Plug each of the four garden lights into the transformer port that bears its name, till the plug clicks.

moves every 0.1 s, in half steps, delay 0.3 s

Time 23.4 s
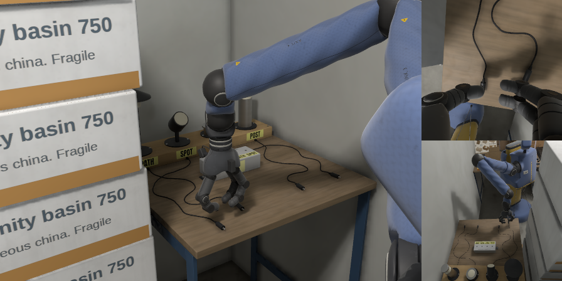C521 R504650524500600500576500564027t500475659i515524660m485524660e598517487

R497504494
R490516488
R484530483
R483540480
R486542484502502501500
R492538489
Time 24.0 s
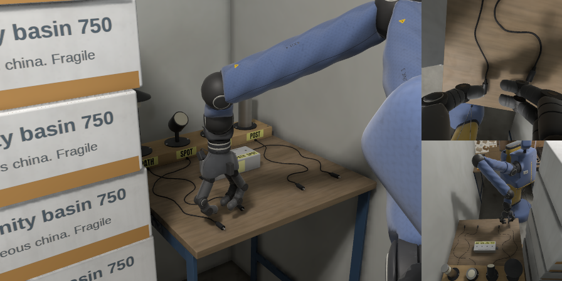C521 R503653522500600500576500564027t500475659i515524660m485524660e597518488

R497528494
R500520496
R502508496
R502508496
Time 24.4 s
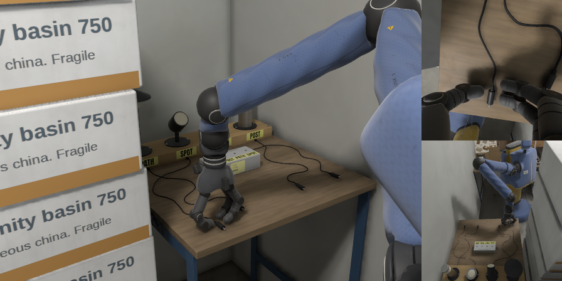C521 R500663520500600500577500564027t500475658i515524660m485524660e593523491

Rt500499501
hold
hold
R502510496
Rt500498502
Ri500500502m500500502
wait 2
R502506496t500503501i500496501m500496501
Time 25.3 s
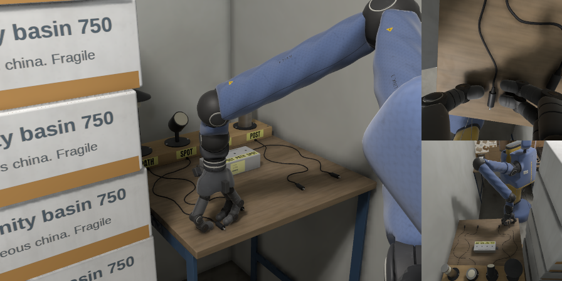C521 R500663520500600501577500564026t500475658i515524659m485524659e593523492

R502502496t500504501
Ri500495501m500495501
Rt500503500i500495500m500495500
R504502497t500503500i500495500m500495500
Ri500495500m500495500
Rt500503501i500496501m500496501
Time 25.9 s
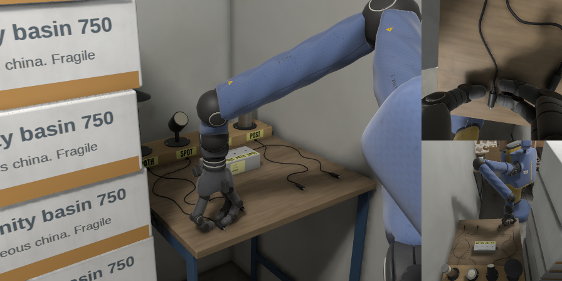C521 R500663520500600500577500564018t500479658i515519660m485519660e593523492

Rt500503501i500496501m500496501
Rt500503501i500496501m500496501
Rt500499500i500495500m500500501
Ri500495500m500501500
